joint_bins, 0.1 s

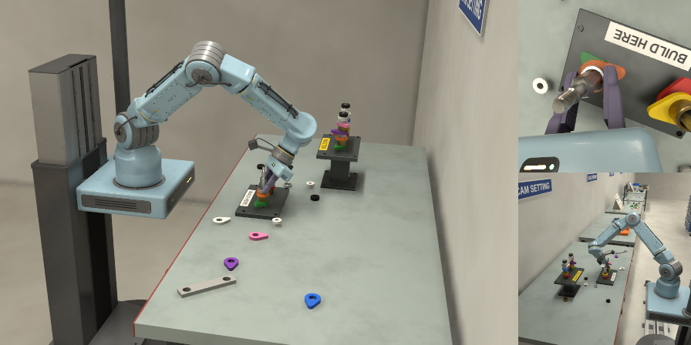R joints 35 48 43 101 -75 101 -34, 486 -123 75, -49 -29 -82, -51 86 0, 26. Torso joints 511. Base. Camera 790 -1773 783, -17 91 -37, 98 20 2

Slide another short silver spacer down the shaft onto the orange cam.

128 128 128 128 128 128 128 142 128 128 128 128
